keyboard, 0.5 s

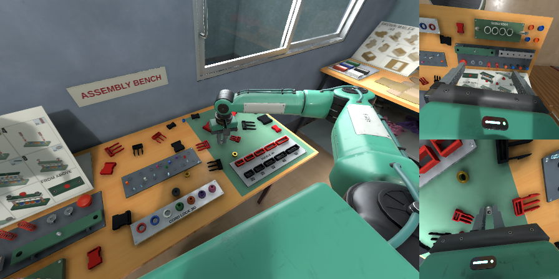R 57 544 492, 0 100 -1, -97 0 -23, 17. L -503 283 54, 1 100 -1, -91 0 -42, 110. Base. Camera 569, 0 74 68, 100 0 0

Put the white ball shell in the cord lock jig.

R> a20 r34 s33 q11 x2
